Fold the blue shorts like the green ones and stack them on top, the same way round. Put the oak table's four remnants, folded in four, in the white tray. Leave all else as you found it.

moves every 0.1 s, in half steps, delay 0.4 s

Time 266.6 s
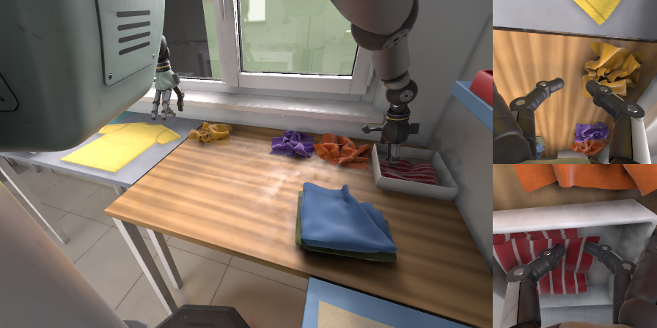C535 R619613407516598493537500593024t500478645i523599633m500520647r477602629e558504365 L429578462510599496536500593029t500524645i523398629m500478646r477397629e386472405

R493502493
R493502490i500505494
R491502486i500505494
R490502482i500505494
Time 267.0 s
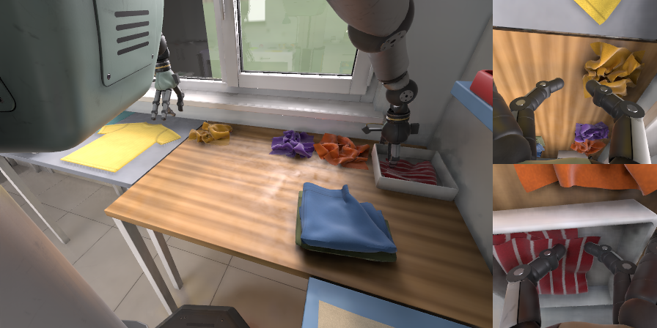C535 R619613407516598493537501593024t500479644i523600631m500520647r477603629e557505366 L429578462510599496537500593029t500524645i523398629m500478646r477397629e386472405

R490500482t500497502i500501498
R491498483t500495502i500501498
R494492489i500500498
R496486493t500495502i500500498
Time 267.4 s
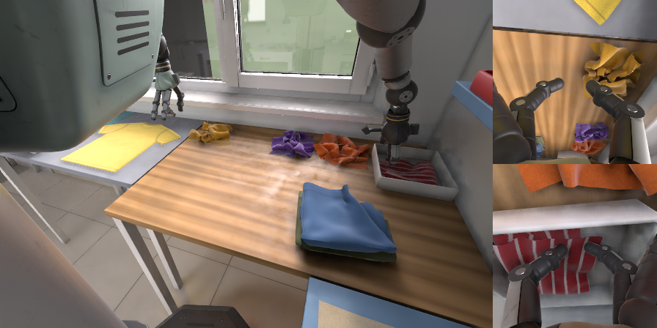C535 R618613406516598493537500593021t500481644i523603629m500520647r477603629e560503364 L429578462510599496537500593029t500524645i523398629m500478646r477397629e386472405

R497488497499500501500t500496501i500500498
R501492504t500499500i500501497
R500494511497500500500t500501499i500501499
R497494511t500502499i500503497e435546540
